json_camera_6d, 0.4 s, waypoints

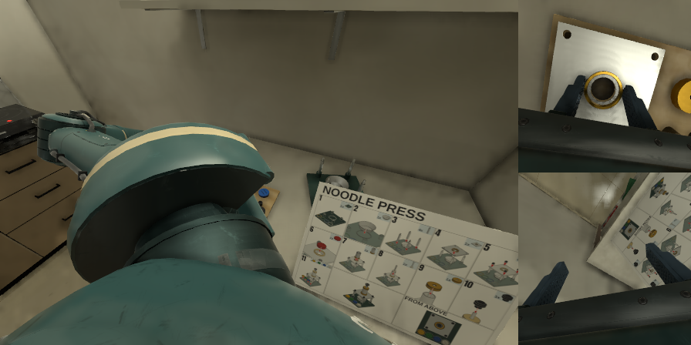R 382 181 139, 0 75 66, -40 -61 69, 110. L -283 -3 817, 15 50 85, 91 27 -32, 54. Base. Head 66 42. Camera 589, 0 -75 -66
{"right": {"position": [0.382, 0.181, 0.139], "rotation": [-0.917, 0.265, -0.298, -0.399, -0.609, 0.686], "gripper": 0.110}, "left": {"position": [-0.283, -0.003, 0.817], "rotation": [0.387, -0.822, 0.417, 0.910, 0.268, -0.316], "gripper": 0.054}, "base": [0.000, 0.000, 0.000], "head": [1.159, 0.726]}

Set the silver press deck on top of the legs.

{"right": {"position": [0.382, 0.181, 0.139], "rotation": [-0.917, 0.265, -0.298, -0.399, -0.609, 0.686], "gripper": 0.110}, "left": {"position": [-0.244, -0.044, 0.776], "rotation": [0.374, -0.829, 0.417, 0.917, 0.262, -0.302], "gripper": 0.044}, "base": [0.000, 0.000, 0.000], "head": [1.159, 0.726]}
